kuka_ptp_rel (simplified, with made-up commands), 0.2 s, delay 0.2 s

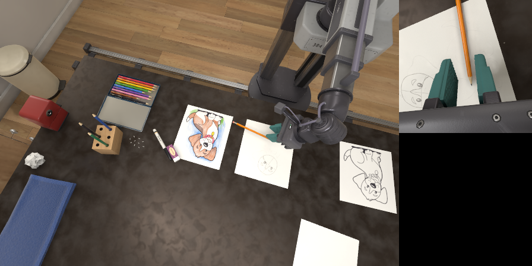R joints 6 78 78 -30 -92 94, 584 -152 57, -9 -50 -86, -98 19 0, 25. Torso joints 495. Camera 881 -337 710, -33 -9 -94, -28 96 1

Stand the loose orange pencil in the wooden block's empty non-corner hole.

; hold
